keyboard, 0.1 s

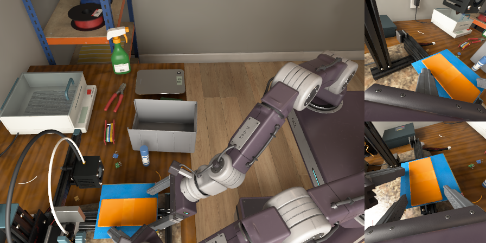R -80 738 335, -70 71 -3, -4 0 100, 94. L -173 738 267, -61 57 55, 66 0 75, 0. Camera 849, 0 75 67, 100 -1 0

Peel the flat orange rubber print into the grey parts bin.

L> d1 f2
